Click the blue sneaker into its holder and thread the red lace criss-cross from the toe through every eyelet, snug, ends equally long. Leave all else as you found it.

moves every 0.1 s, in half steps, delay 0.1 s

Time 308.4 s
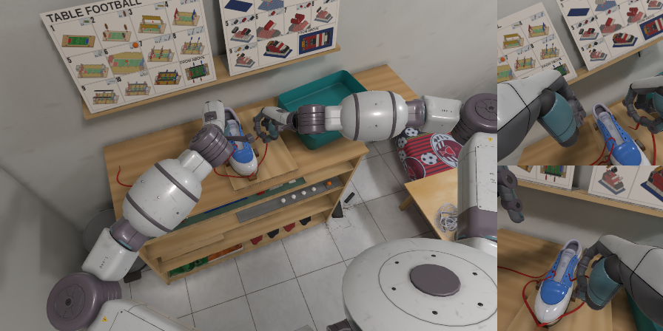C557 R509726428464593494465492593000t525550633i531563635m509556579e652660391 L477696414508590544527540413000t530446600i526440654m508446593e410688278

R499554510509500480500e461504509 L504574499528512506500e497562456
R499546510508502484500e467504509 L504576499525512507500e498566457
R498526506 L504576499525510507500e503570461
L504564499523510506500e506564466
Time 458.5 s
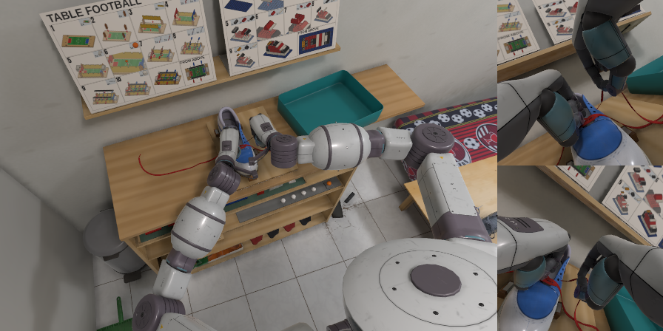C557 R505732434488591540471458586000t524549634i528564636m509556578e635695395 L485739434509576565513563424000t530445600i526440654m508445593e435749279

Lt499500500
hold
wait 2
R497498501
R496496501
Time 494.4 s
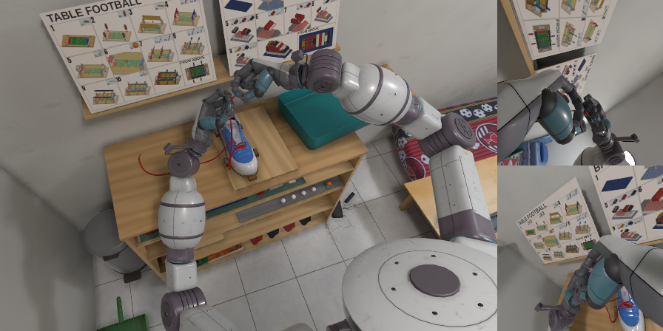C557 R488658411423551462462510592000t524550634i528565636m509556578e642682395 L486664411584446504511510401000t525450633i530436635m509444579e447758286

R502496501494496476500 L489488494489498555500i500511493
R501494498496494475500 L489486494489498555500
R499496496496492475500 L487486493489498555500t502489494
R499498497496492475500 L487486493491498554500
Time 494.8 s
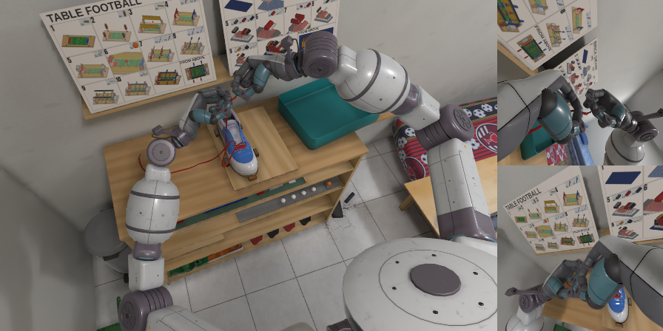C557 R489658411434562457461521590000t524550634i528565636m509556578e636674396 L486663410598482507508507401000t523450633i528436636m509444579e427735282

R497500497498492476500 L489486494491498554500
R496500499500490477500 L491486495489498555500e459390502
R497500497500490477500 L492486493489498555500e466392505
R497500497499490478500 L492486493490498552500e478406509
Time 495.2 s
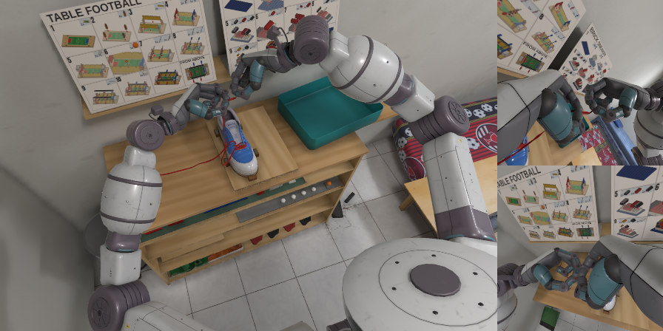C557 R489658410448571452460529587000t524550634i528565636m509556578e629667396 L484663409598520508507503400000t523450633i528436636m509444579e416714282

R497500497501494485500 L495492496494498534500e488442509
hold
hold
hold
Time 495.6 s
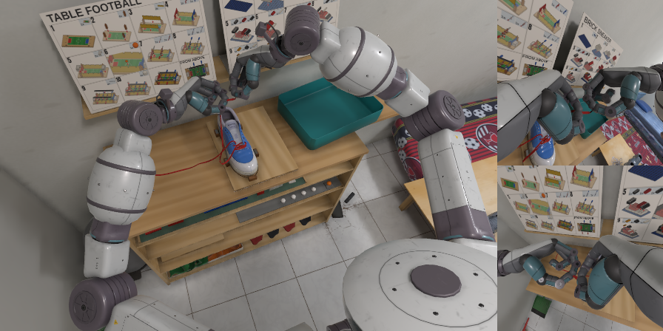C557 R489658409458576450459534585000t524550634i528565636m509556578e623662396 L483662408590544507508500400000t523450633i528436636m509444579e413701283

L500498500
hold
hold
hold
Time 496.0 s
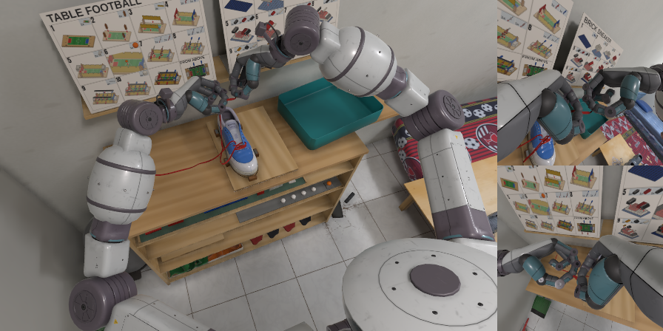C557 R489658409458576450459534585000t524550634i528565636m509556578e623662396 L483662408590544507508500400000t523450633i528436636m509444579e413701283

hold
hold
hold
hold
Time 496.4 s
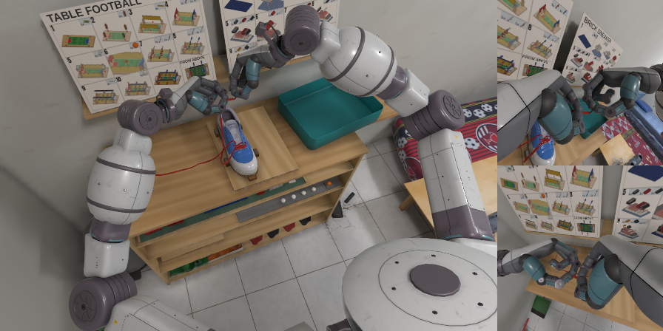C557 R489658410458576450459534585000t524550634i528565636m509556578e624662396 L483662408590544507508500400000t523450633i528436636m509444579e413701283

hold
hold
hold
hold
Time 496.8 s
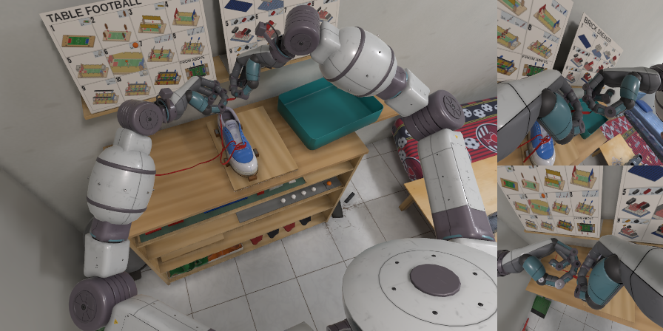C557 R489658410458576450459534585000t524550634i528565636m509556578e624662396 L483662408590544507508500400000t523450633i528436636m509444579e413701283

hold
R498498499505498493500e492480497 Le500498500
R496498499507498486500
R494498498511498483500
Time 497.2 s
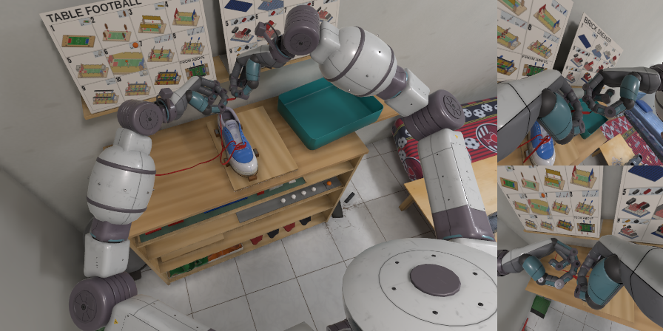C557 R489658410459577451459533585000t524550634i528565636m509556578e623661396 L483662408590544507508500400000t523450633i528436636m509444579e413701283

R494500498511498483500
R494500498511498481500
R496500499512498479500
R498498499509498486500
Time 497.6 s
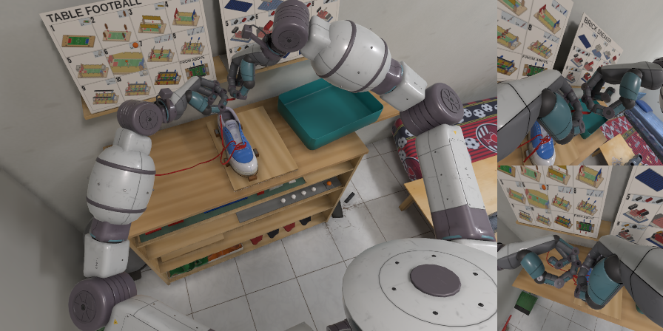C557 R488659409470585456462532587000t524550634i528565636m509556578e617654395 L483662408590544507508500400000t523450633i528436636m509444579e413701283

hold
R502500501
hold
hold
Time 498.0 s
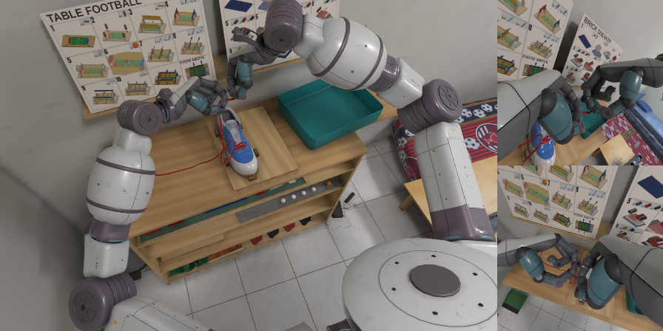C557 R488658409476588459464531588000t524550634i528565636m509556578e615651394 L483662408590544507508500400000t523450633i528436636m509444579e413701283

Rt501507495i502493494m500499503
Rt500499498i500502498m500498509
Rt500493499i499508499m500499508
Rt499493500i498509500m500499510
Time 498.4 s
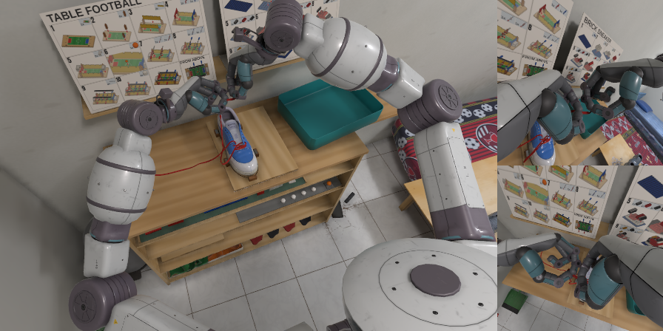C557 R488659409476588459464531588000t524550633i528566635m509555582e615651394 L483662408590544507508500400000t523450633i528436636m509444579e413701283

Rt500494501m499500507
Ri500502501
hold
Ri500499500
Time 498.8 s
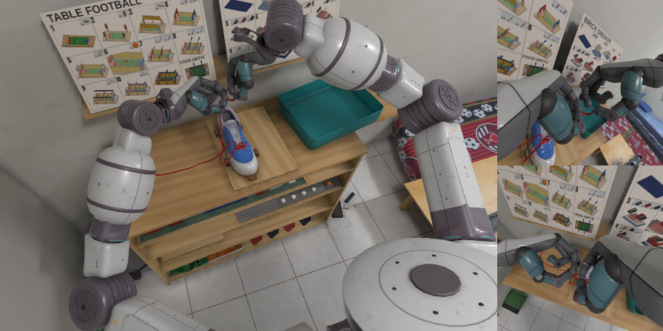C557 R488659409476588459464531588001t524543633i527574636m508554592e615651394 L483662408590544507508500400000t523450633i528436636m509444579e413701283

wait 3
R502498501
R508488507
R517476512
R527466518
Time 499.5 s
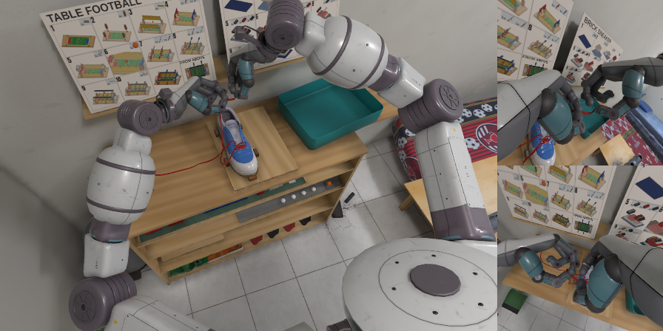C557 R489657410476588459464531588001t524542633i527574636m508554592e615651394 L483662408590544507508500400000t523450633i528436636m509444579e413701283

R533464520
R525476513e514482497
hold
hold
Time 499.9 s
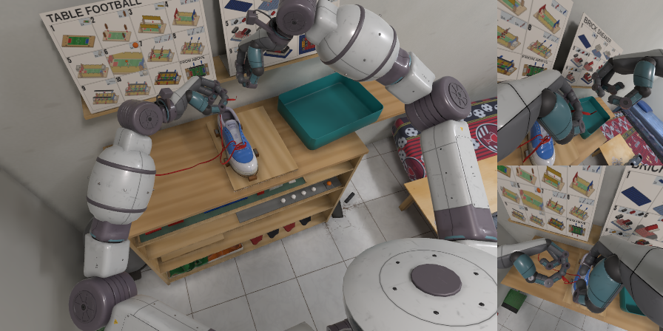C557 R495651413476588459464531588001t524542633i527574636m508554592e618648393 L483662408590544507508500400000t523450633i528436636m509444579e413701283

hold
hold
hold
hold
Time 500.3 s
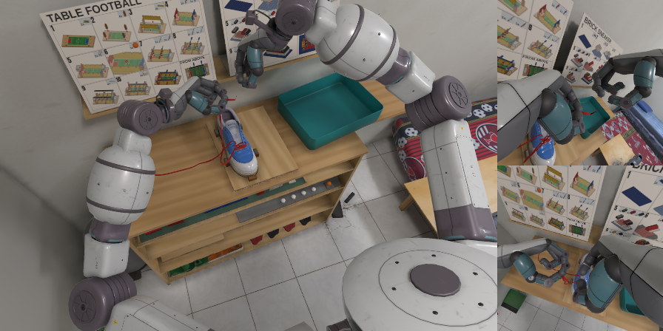C557 R494651413476588459464531588001t524542633i527574636m508554592e618648393 L483662408590544507508500400000t523450633i528436636m509444579e413701283

hold
hold
hold
hold
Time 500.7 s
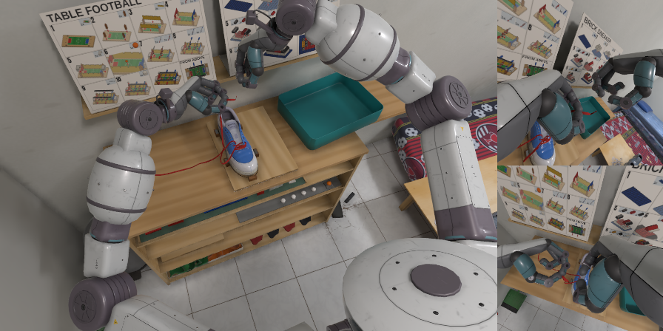C557 R494651413476588459464531588001t524542633i527574636m508554592e618648393 L483662408590544507508500400000t523450633i528436636m509444579e413701283

R499504496505498521500
R499508491513496541500
R503514491515496552500
R504512489515496554500
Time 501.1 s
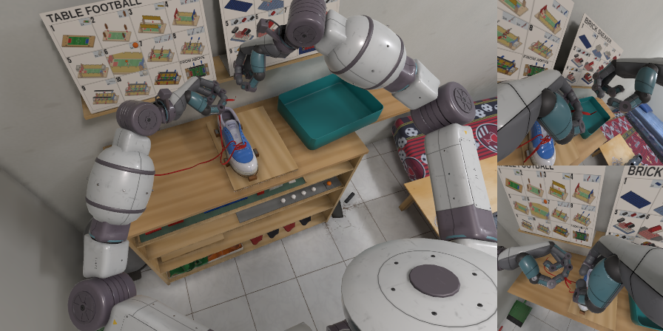C557 R493652412461585464457519589001t524542633i527574636m508554592e625654395 L482662408590544507508500400000t523450633i528436636m509444579e413701283

R500514487512496555500
R496514488512496555500e572592496
R496516488513496553500
R498514489513496552500
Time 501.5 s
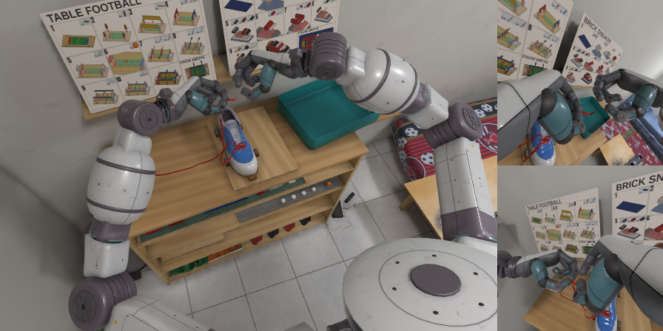C557 R492654410433568470453492588001t524542633i527574636m508554592e641672395 L483662408590544507508500400000t523450633i528436636m509444579e413701283

R499510491509498535500
hold
hold
hold
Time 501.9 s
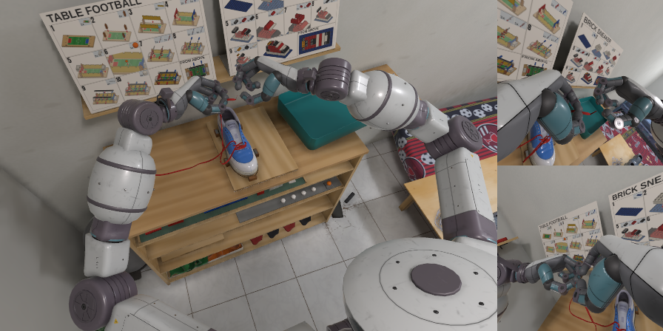C557 R491655409421555473455478587001t524542633i527574636m508554592e648685394 L483662408590544507508500400000t523450633i528436636m509444579e413701283

hold
hold
hold
hold
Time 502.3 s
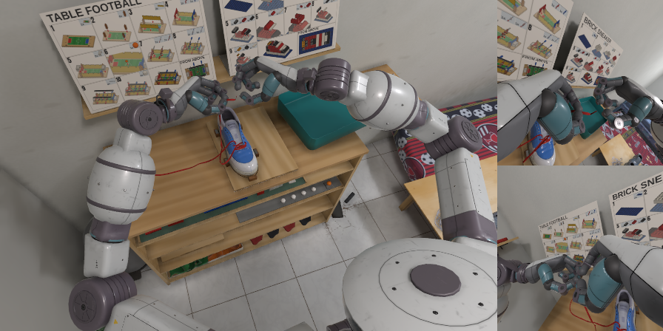C557 R491655409421555473455478587001t524542633i527574636m508554592e648685394 L483662408590544507508500400000t523450633i528436636m509444579e413701283

hold
hold
hold
hold
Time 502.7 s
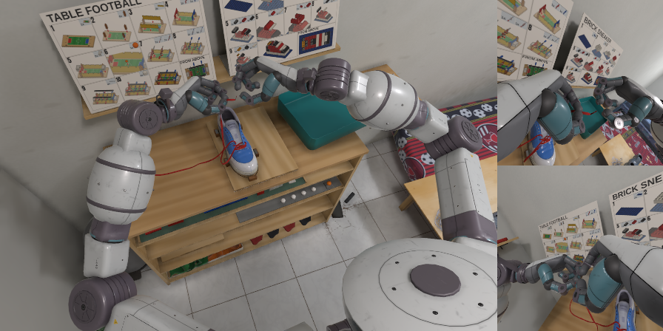C557 R491655409421555473455478587001t524542633i527574636m508554592e648685393 L483662408590544507508500400000t523450633i528436636m509444579e413701283

hold
hold
hold
hold
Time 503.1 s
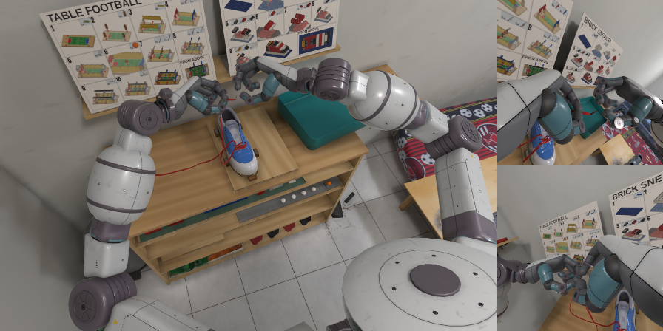C557 R491655409421555473455478587001t524542633i527574636m508554592e648685393 L483662408590544507508500400000t523450633i528436636m509444579e413701283

hold
hold
hold
R496506499
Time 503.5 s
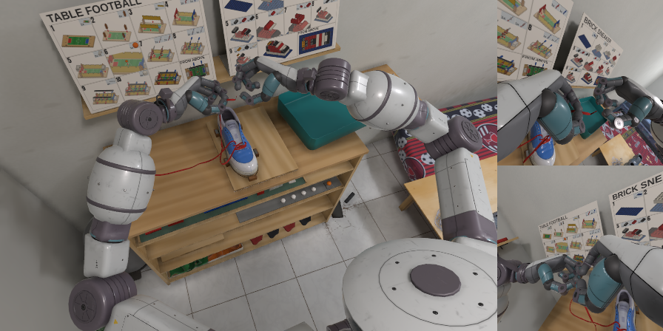C557 R491655409421555473455478587001t524542633i527574636m508554592e648685393 L483662408590544507508500400000t523450633i528436636m509444579e413701283

R494512498
R492514497
R492514497
R491514497
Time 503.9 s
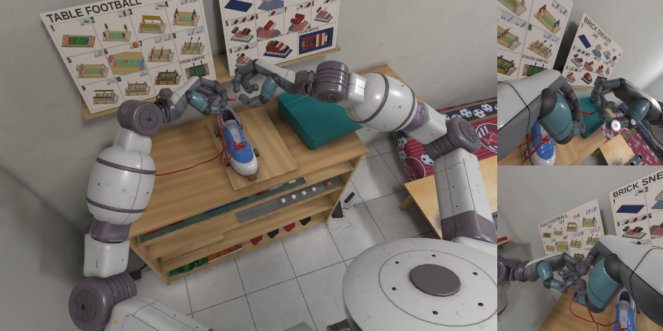C557 R490657409421555473455478587001t524542633i527574636m508554592e647686394 L483662408590544507508500400000t523450633i528436636m509444579e413701283

R492514497
R494508498
hold
hold
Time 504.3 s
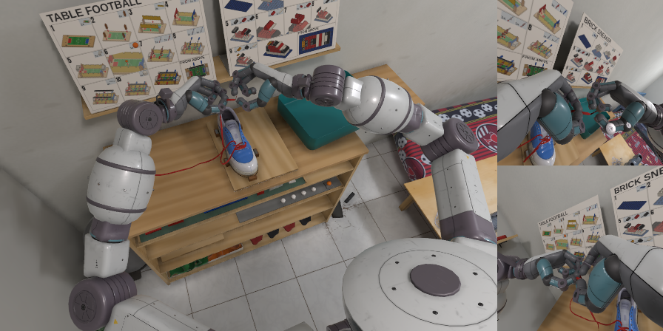C557 R488660408421555473455478587001t524542633i527574636m508554592e646688394 L483662408590544507508500400000t523450633i528436636m509444579e413701283

Rt500502500i500498500
Rt500505500i501495500
hold
Rt500504500i501495500
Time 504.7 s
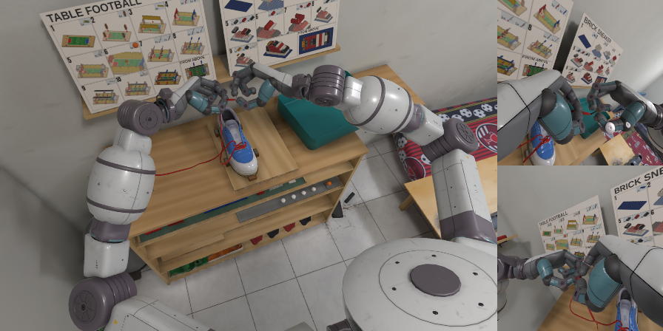C557 R488659408421555473455478587000t524545633i527571636m508554592e646687394 L483662408590544507508500400000t523450633i528436636m509444579e413701283

Rt500504500i500495500
Ri500495500
Rt500504500i501495499
Rt500505499i501495498
Rt500502499i500498499
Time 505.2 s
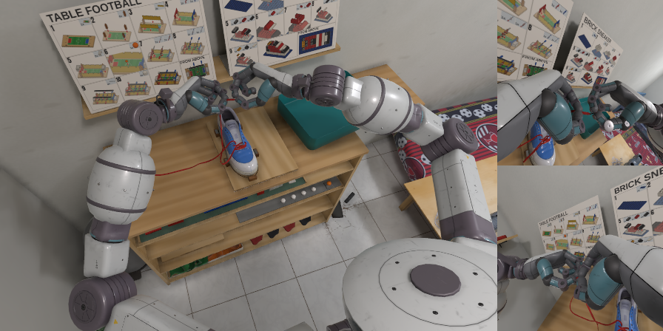C557 R488659408421555473455478587000t524549634i528566637m508554592e646687394 L483662408590544507508500400000t523450633i528436636m509444579e413701283

Rt500503497i500496497m500500499
Rt501507496i502492495m501500496
Rt501509495i502490494
Rm500500496
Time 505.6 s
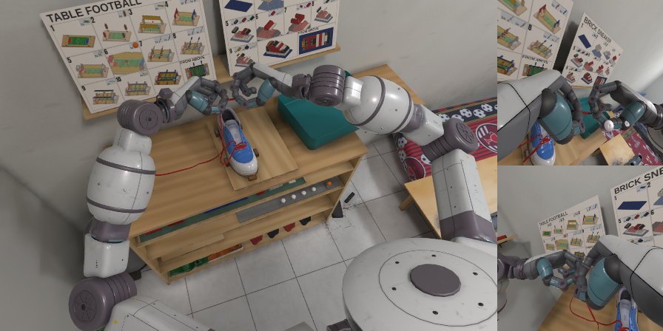C557 R488659408421555473455478587000t525549633i528565636m509554590e646687394 L483662408590544507508500400000t523450633i528436636m509444579e413701283

Rm500500496
Rm500500496
Rm500500496
Rm500500496
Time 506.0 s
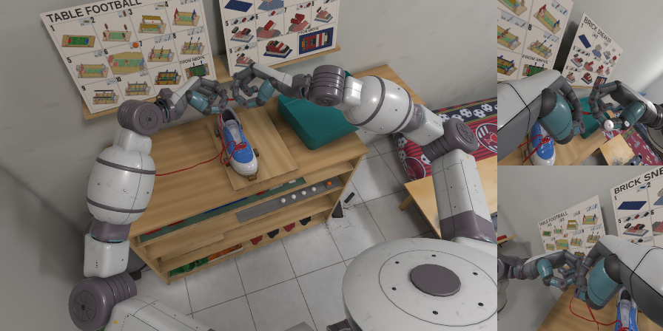C557 R488659408421555473455478587000t525549633i528565636m509554585e646687394 L483662408590544507508500400000t523450633i528436636m509444579e413701283

R500500500499498502500m500500496 L500500500501500498500
R501498503495490515500m500500496e510522495 L500502500501500485500
R501498504488484528500m500501497 L502504501501500473500
R501498509485482537500 L501504503502500465500
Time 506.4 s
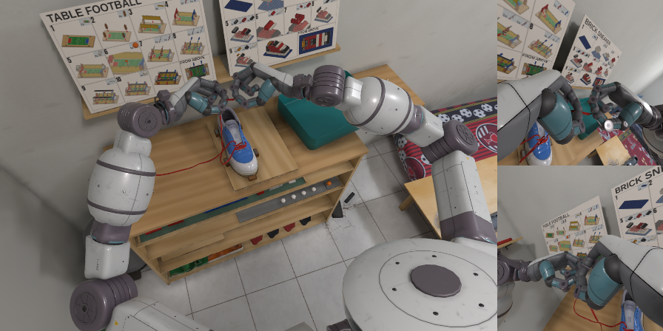C557 R488659408419549468453477585000t525549633i528565636m509554580e647689393 L483662408592538507508500400000t523450633i528436636m509444579e413702282

R501496509484482539500m500501499 L501504503502500465500
R501496509482482538500 L500502500504500465500
R499494508483482536500 L503502499504500465500
R501496504489490526500e494542492 L502502501502500477500
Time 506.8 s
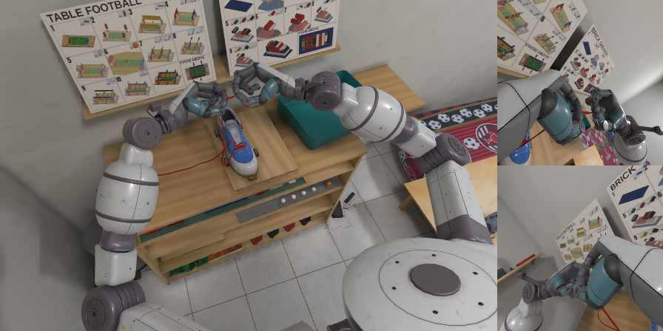C557 R488657409415523453448474582000t525549633i528565636m509555579e648702391 L483661408599514508508500400000t523450633i528436636m509444579e416713280

R501500504
hold
hold
hold
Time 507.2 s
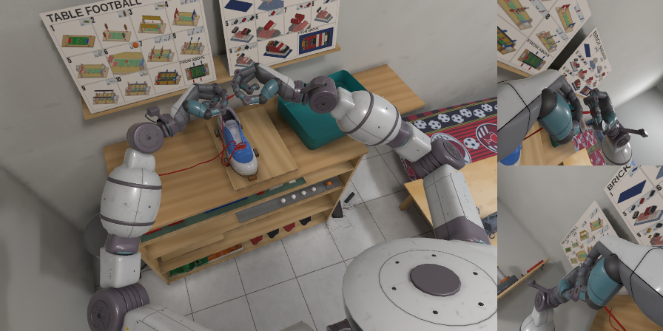C557 R488656409414515450448473581000t525549633i528565636m509556579e647707390 L484661408599507508508500400000t523450633i528436636m509444579e417718280

L498502499
R500500500
hold
hold
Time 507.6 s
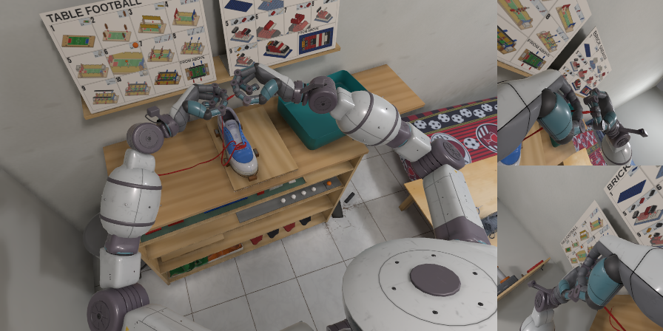C557 R488656409414514450448473581000t525549633i528565636m509556579e647707390 L484661408599507508508500400000t523450633i528436636m509444579e417718280

hold
hold
hold
hold
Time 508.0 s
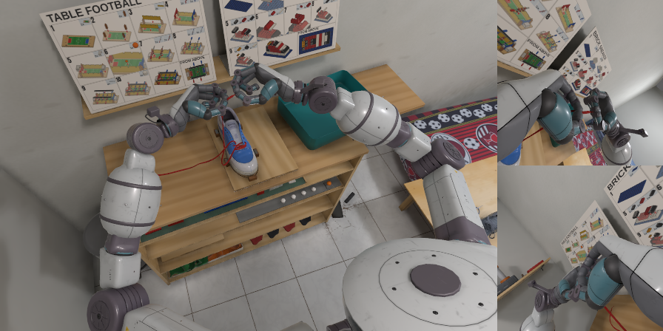C557 R488656409414514450448473581000t525549633i528565636m509556579e647707390 L484661408599507508508500400000t523450633i528436636m509444579e417718280

hold
hold
hold
hold
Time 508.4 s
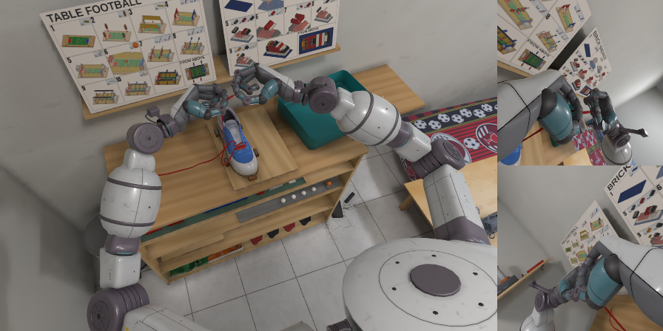C557 R488656409414514450448473581000t525549633i528565636m509556579e647707390 L484661408599507508508500400000t523450633i528436636m509444579e417718280

hold
Rt500506496i501495496m500500502
Rt500500498i500502498m500500507
Rt499495500i499508500m500497510
Rt500493500i499508500m500499507
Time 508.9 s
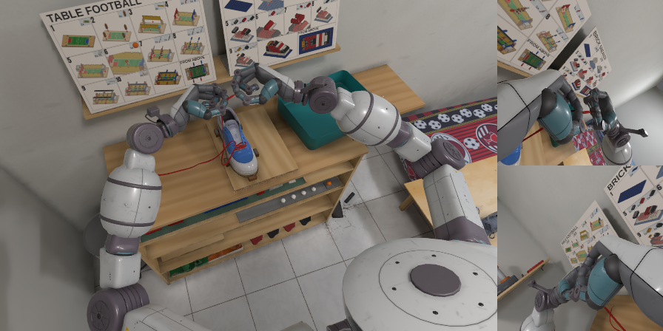C557 R488656409414514450448473581000t524549633i528566635m509555581e647707390 L484661408599507508508500400000t523450633i528436636m509444579e417718280

Rt500493501i499507501
Rt500497500i499503500m500500503
Rm500500503
Ri500499500
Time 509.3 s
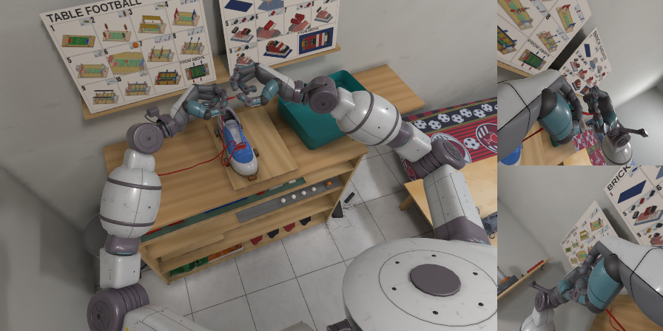C557 R488656409414514450448473581001t524542633i527574635m509554589e647707390 L483661408599507508508500400000t523450633i528436636m509444579e417718280

Rm500501502
Rm500501502
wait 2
R511496506
R523490513
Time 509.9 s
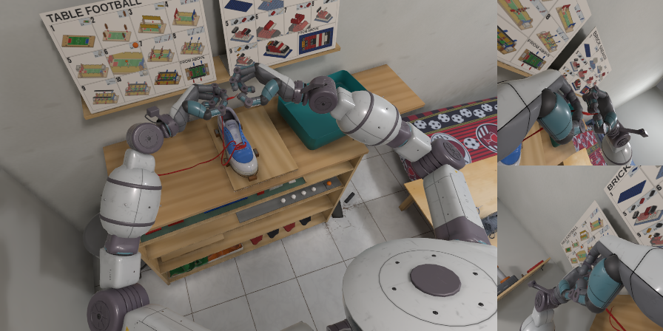C557 R488656409414514450448473581001t524542633i527574636m509555593e647707390 L483661408599507508508500400000t523450633i528436636m509444579e417718280

R530486517
R530484517
R529486519
R529486519
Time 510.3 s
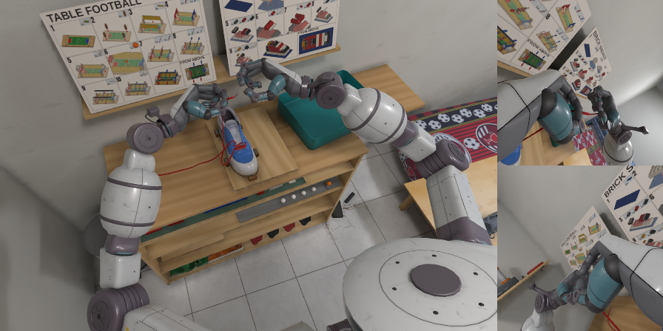C557 R493654412414514450448473581001t524542633i527574636m509555593e650707389 L484661408599507508508500400000t523450633i528436636m509444579e417718280

R521492514
R509496505
hold
hold
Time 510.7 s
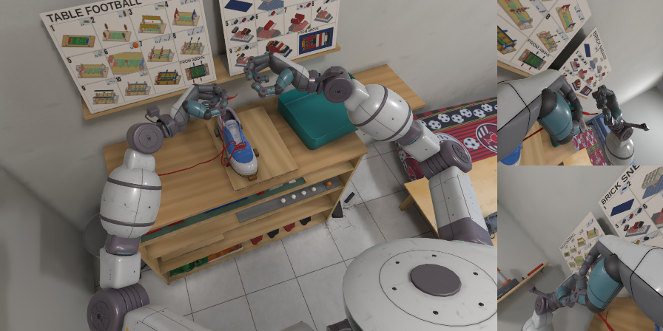C557 R498652415414515450448473581001t524542633i527574636m509555593e652708389 L484661408599507508508500400000t523450633i528436636m509444579e417718280

hold
hold
hold
hold
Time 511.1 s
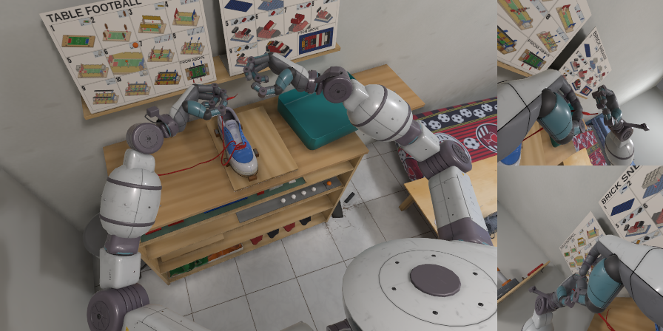C557 R498652415414514450448473581001t524542633i527574636m509555593e652708389 L484661408599507508508500400000t523450633i528436636m509444579e417718280

hold
R520514503504516484500 L460494486499494508500
R542530507509532469500e589408489 L420488469498486516500e465462443
R559530506515542463500e589412483 L395480454499480521500e457448423
R557538506517544459500e559446483 L392482451500478523500e459448417
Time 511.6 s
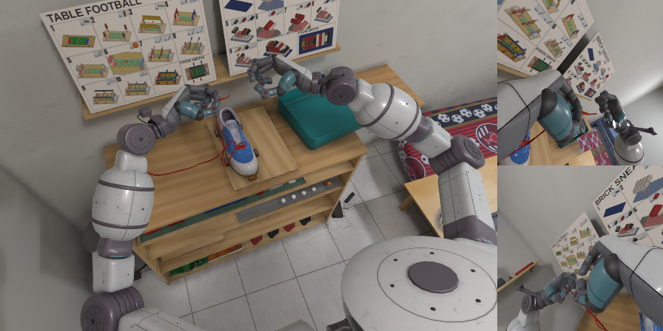C557 R501656417412525460455476586001t524543633i527574636m509555593e661698388 L475661406598513513513500401000t523450633i528436636m509444579e414714275

R548544515516542461500e531468490 L387496455499478525500
R533552520519534464500e517480495 L383512460497478526500
R518556521522522469500e504490499 L384530461496480524500
R506558519524510475500e497500501 L385544459496484524500
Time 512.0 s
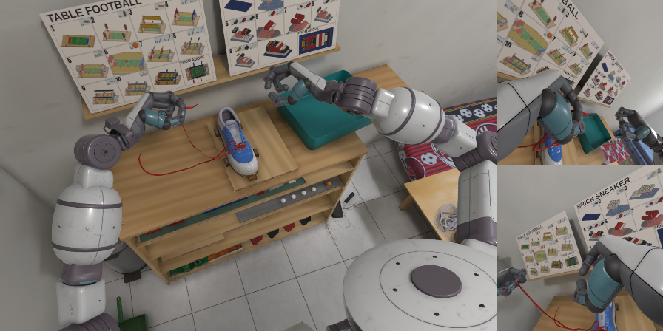C557 R512665420414550490474474593001t524543633i527574636m509555593e670691385 L452660397591530528528503404000t523450633i528436636m509444579e406705257

R496562516525504477500e497506501 L395560462496486524500
R490564516527500478500 L407570469496486524500
R488566517527500478500 L440582485495486526500
R488566517525502479500 L475590499492486529500
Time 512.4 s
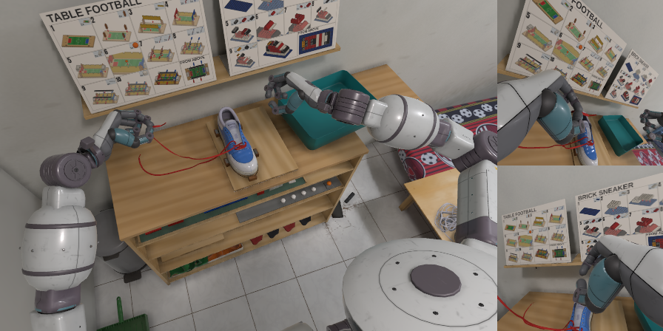C557 R512679424424565505473462588001t524543633i527574636m509555593e670692385 L430672389581545537538506408000t523450633i528436636m509444579e404701242

R489564517525502479500 L517594519490484533500
R489564517526500480500e483512505 L547594534490484533500
R489566517526500480500e488510504 L569584544492488535500
R488566515525502479500 L580570550492492535500
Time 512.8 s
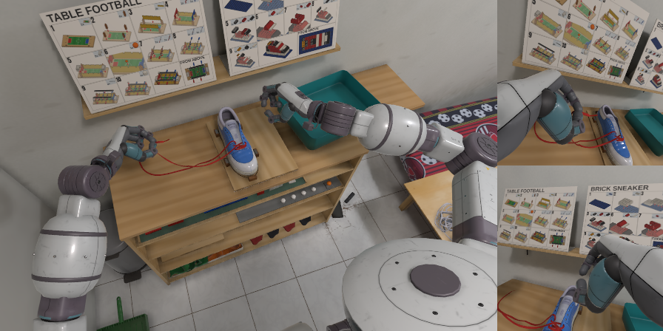C557 R510693429435573518467450580001t524543633i527574636m509555593e666695386 L429692392565563542547510412000t523450633i528436636m509444579e404702238

R492550512518502485500 L587556553490494535500
R496524505509500493500 L592542556490496535500
L594534557490498535500e519512602
L596530558490498535500e523504608
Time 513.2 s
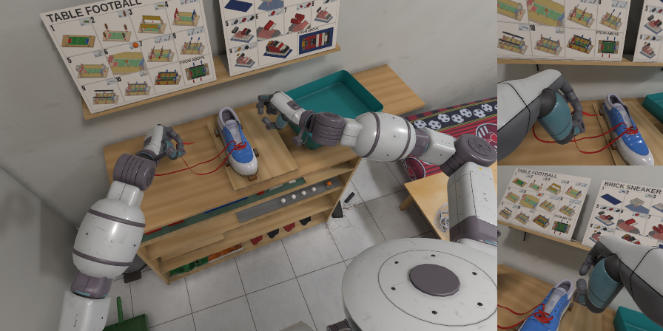C557 R509703431443577528461444573001t524543633i527574636m509555593e664698387 L446706403546580539547515413000t523450633i528436636m509444579e406705253

L572522543491498526500e521504584
L533510520
hold
hold
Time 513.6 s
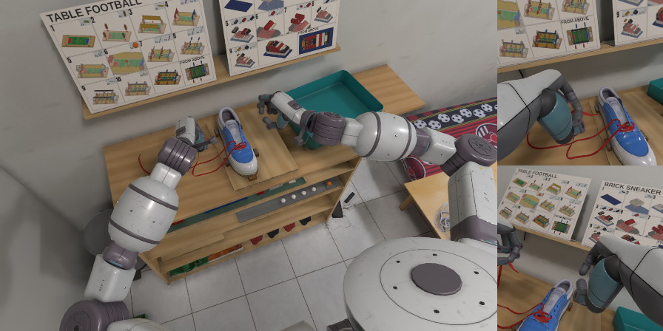C557 R509703432443577528461444573001t524543633i527574636m509555593e664698387 L460711412530589535545519413000t523450633i528436636m509444579e410706269

hold
L502500501
hold
R501500503 L504502501
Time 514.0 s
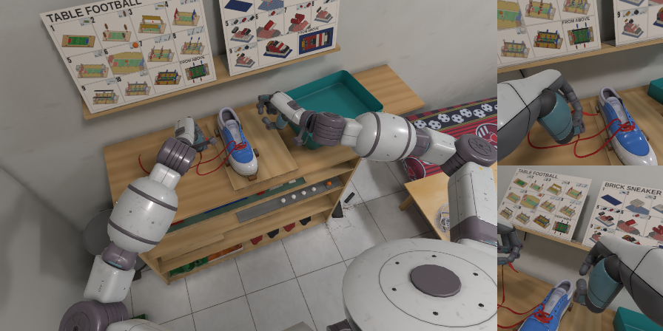C557 R509703431443577528461444573001t524543633i527574636m509555593e664698387 L459711411530589535545519413000t523450633i528436636m509444579e410706269

L502502501
hold
hold
hold
